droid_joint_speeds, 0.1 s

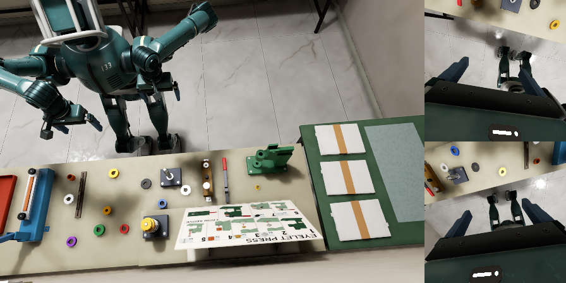R joints 138 3 -107 68 -41 98 -119, 415 25 418, 0 0 -100, 0 -100 0, 110. L joints 1 126 34 115 -42 100 -140, 295 294 391, 0 0 -100, 0 -100 0, 110. Torso joints 365. Base. Camera 817 489 1159, -40 -2 -92, 6 100 -5

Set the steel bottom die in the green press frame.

[0.00, -0.01, 0.00, -0.01, 0.00, 0.00, 0.00, 0.00, 0.01, -0.11, -0.06, 0.11, -0.19, -0.12, 0.01, 0.36, 0.000, 0.000, 0.000, 0.00]
